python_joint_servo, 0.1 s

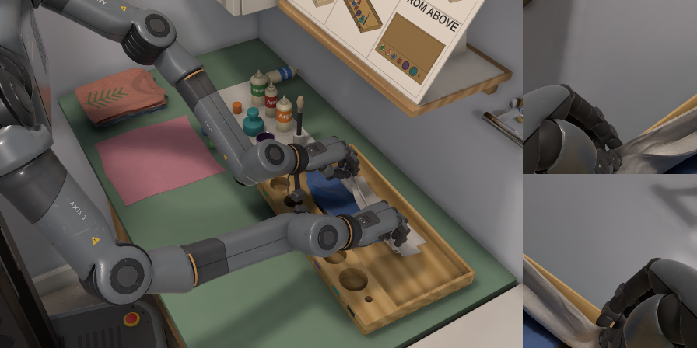R joints 18 28 -28 70 1 -12 35, 708 -240 75, 48 11 -87, 85 18 49, 0, tips 16 45 121, 24 57 124, 6 57 124, -13 51 121. L joints 61 3 -103 46 -1 -65 123, 692 -58 80, 52 11 -85, -83 -17 -53, 0, tips 18 -48 120, 25 -61 125, 6 -57 125, -13 -52 121. Torso joints 742. Camera 261 -930 991, 19 70 -69, 96 -27 -1
right.servo_j([0.322, 0.484, -0.489, 1.219, 0.025, -0.201, 0.612])
right.gripper.move(0.000)
right.move_thumb(0.016, 0.045, 0.121)
right.move_index(0.024, 0.057, 0.124)
right.move_middle(0.006, 0.057, 0.124)
right.move_ring(-0.013, 0.051, 0.121)
left.servo_j([1.068, 0.060, -1.792, 0.801, -0.022, -1.132, 2.147])
left.gripper.move(0.000)
left.move_thumb(0.018, -0.048, 0.120)
left.move_index(0.025, -0.061, 0.125)
left.move_middle(0.006, -0.057, 0.125)
left.move_ring(-0.013, -0.052, 0.121)
torso.move(0.742)

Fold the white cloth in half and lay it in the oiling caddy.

right.servo_j([0.318, 0.515, -0.521, 1.240, 0.058, -0.231, 0.622])
right.move_thumb(0.022, 0.071, 0.106)
right.move_index(0.022, 0.037, 0.115)
right.move_middle(0.006, 0.046, 0.119)
left.servo_j([1.061, 0.076, -1.776, 0.844, -0.006, -1.144, 2.122])
left.move_thumb(0.022, -0.072, 0.106)
left.move_index(0.023, -0.040, 0.116)
left.move_middle(0.006, -0.045, 0.119)
